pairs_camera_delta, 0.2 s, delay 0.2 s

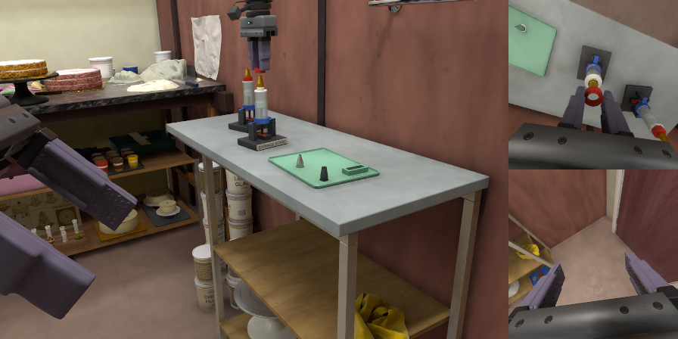R -103 44 272, 76 61 23, 4 31 -95, 94. L 15 -274 1133, 5 94 33, -62 -23 75, 28. Base. Camera 330, -4 -94 -33

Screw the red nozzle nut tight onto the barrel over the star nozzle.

R: position x=+0 y=+0 z=+0 | L: position x=+0 y=+29 z=+9 rotation rx=+0.0 ry=+0.1 rz=+0.1 grip=-3 | base forward=+0 left=+0 turn_left=+0.0
